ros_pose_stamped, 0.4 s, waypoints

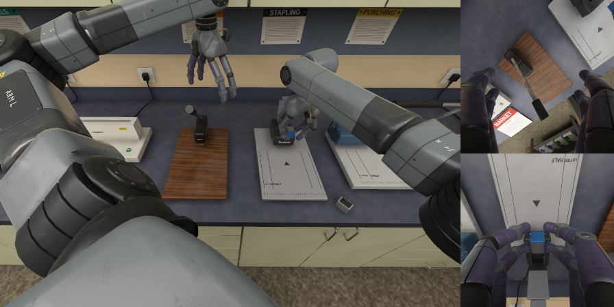R 666 287 1062, 9 9 -99, -71 71 0, 22, tips 22 -21 176, 22 21 176, -22 22 176, -22 -22 176. L 498 548 1212, 0 0 -100, 0 -100 0, 151, tips 22 88 176, 22 -88 176, -22 -88 176, -22 88 176. Camera 106 57 1547, 48 48 -74, 71 -70 0
right_pose: {position: {x: 0.6662, y: 0.2867, z: 1.0617}, orientation: {x: -0.382, y: 0.922, z: 0.022, w: 0.059}}
right_gripper: {position: 0.0223}
right_thumb: {thumb_x: 0.0221, thumb_y: -0.0209, thumb_z: 0.1763}
right_index: {index_x: 0.0221, index_y: 0.0207, index_z: 0.1759}
right_middle: {middle_x: -0.0221, middle_y: 0.0221, middle_z: 0.1758}
right_ring: {ring_x: -0.0221, ring_y: -0.0221, ring_z: 0.1762}
left_pose: {position: {x: 0.4984, y: 0.5481, z: 1.2121}, orientation: {x: 1.000, y: 0.000, z: 0.000, w: 0.000}}
left_gripper: {position: 0.1513}
left_thumb: {thumb_x: 0.0221, thumb_y: 0.0876, thumb_z: 0.1759}
left_index: {index_x: 0.0221, index_y: -0.0877, index_z: 0.1758}
left_middle: {middle_x: -0.0221, middle_y: -0.0877, middle_z: 0.1758}
left_ring: {ring_x: -0.0221, ring_y: 0.0877, ring_z: 0.1758}

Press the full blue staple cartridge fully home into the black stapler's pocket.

right_pose: {position: {x: 0.6845, y: 0.3043, z: 1.0591}, orientation: {x: -0.380, y: 0.918, z: 0.045, w: 0.105}}
right_gripper: {position: 0.0228}
right_thumb: {thumb_x: 0.0221, thumb_y: -0.0210, thumb_z: 0.1755}
right_index: {index_x: 0.0221, index_y: 0.0210, index_z: 0.1761}
right_middle: {middle_x: -0.0221, middle_y: 0.0082, middle_z: 0.1719}
right_ring: {ring_x: -0.0221, ring_y: -0.0096, ring_z: 0.1722}
left_pose: {position: {x: 0.4982, y: 0.5478, z: 1.2124}, orientation: {x: 1.000, y: 0.000, z: 0.000, w: 0.000}}
